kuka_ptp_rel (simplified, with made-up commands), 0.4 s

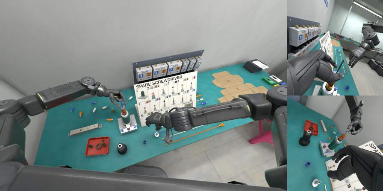R joints 83 40 -118 133 31 -45 56, 343 -27 166, 0 0 -100, 50 87 0, 31, tips 13 18 105, 20 61 105, 5 61 105, -8 34 56, -18 33 50. L joints 59 56 -82 87 148 -61 -28, 427 144 225, -67 -58 -47, -65 76 -1, 10, tips 13 -23 104, 12 -55 106, 5 -37 62, -9 -34 56, -18 -33 50. Torso joints 787. Base. Head 4 52. Camera 129 6 700, 61 5 -79, 8 -100 0

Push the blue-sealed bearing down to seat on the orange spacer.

R: GRIP(30.5)
L: PTP_REL {A1 -0.13, A2 -0.20, A3 0.17, A4 -1.06, A5 0.12, A6 -0.77, A7 -0.47}
L: GRIP(2.9)
L: SET_thumb({thumb_x -0.2, thumb_y -4.1, thumb_z 0.0})
L: SET_index({index_x 0.8, index_y 4.5, index_z -0.6})
L: SET_ring({ring_x 0.0, ring_y 0.0, ring_z -1.2})
